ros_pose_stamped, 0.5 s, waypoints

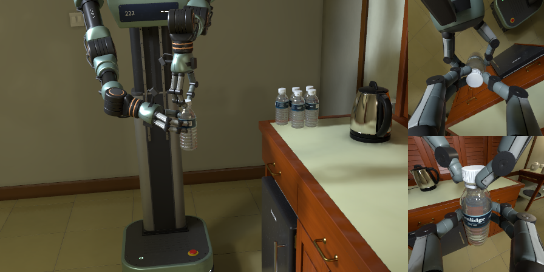R 666 85 189, 33 91 -26, 94 -35 -1, 44, tips 0 -30 145, 12 31 146, -12 31 146. L 666 87 259, -1 0 -100, -77 63 0, 19, tips 0 19 145, 12 -15 146, -12 -20 146. Camera 2090 -8 642, -94 10 -33, 12 99 -4
right_pose: {position: {x: 0.6662, y: 0.0851, z: 0.1892}, orientation: {x: -0.653, y: -0.453, z: -0.497, w: 0.348}}
right_gripper: {position: 0.0441}
right_thumb: {thumb_x: 0.0000, thumb_y: -0.0302, thumb_z: 0.1446}
right_index: {index_x: 0.0115, index_y: 0.0307, index_z: 0.1461}
right_middle: {middle_x: -0.0115, middle_y: 0.0313, middle_z: 0.1462}
left_pose: {position: {x: 0.6660, y: 0.0868, z: 0.2593}, orientation: {x: 0.427, y: -0.904, z: 0.000, w: 0.003}}
left_gripper: {position: 0.0193}
left_thumb: {thumb_x: 0.0000, thumb_y: 0.0186, thumb_z: 0.1447}
left_index: {index_x: 0.0115, index_y: -0.0153, index_z: 0.1457}
left_middle: {middle_x: -0.0115, middle_y: -0.0202, middle_z: 0.1462}

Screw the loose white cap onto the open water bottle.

right_pose: {position: {x: 0.6660, y: 0.0850, z: 0.1903}, orientation: {x: -0.652, y: -0.454, z: -0.498, w: 0.348}}
right_gripper: {position: 0.0292}
right_thumb: {thumb_x: 0.0000, thumb_y: 0.0002, thumb_z: 0.1329}
right_index: {index_x: 0.0115, index_y: 0.0070, index_z: 0.1387}
right_middle: {middle_x: -0.0115, middle_y: 0.0067, middle_z: 0.1388}
left_pose: {position: {x: 0.6657, y: 0.0900, z: 0.2580}, orientation: {x: -0.042, y: -0.999, z: -0.001, w: 0.005}}
left_gripper: {position: 0.0045}
left_thumb: {thumb_x: 0.0000, thumb_y: 0.0034, thumb_z: 0.1381}
left_index: {index_x: 0.0115, index_y: -0.0103, index_z: 0.1443}
left_middle: {middle_x: -0.0115, middle_y: -0.0027, middle_z: 0.1396}
